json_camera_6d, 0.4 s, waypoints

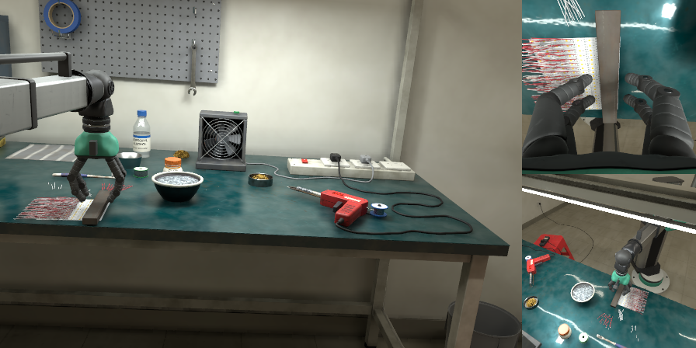R -377 46 1140, -7 96 26, 99 3 15, 46, tips 19 -31 146, 18 31 147, -18 31 147, -18 -31 146. Camera 411, 7 -96 -26
{"arm": {"position": [-0.377, 0.046, 1.140], "rotation": [-0.133, -0.268, 0.954, 0.989, 0.030, 0.146], "gripper": 0.046, "thumb": [0.019, -0.031, 0.146], "index": [0.018, 0.031, 0.147], "middle": [-0.018, 0.031, 0.147], "ring": [-0.018, -0.031, 0.146]}}

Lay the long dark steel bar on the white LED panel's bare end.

{"arm": {"position": [-0.374, -0.002, 1.127], "rotation": [-0.133, -0.268, 0.954, 0.989, 0.030, 0.146], "gripper": 0.045, "thumb": [0.019, -0.031, 0.146], "index": [0.018, 0.031, 0.147], "middle": [-0.018, 0.031, 0.147], "ring": [-0.018, -0.031, 0.147]}}
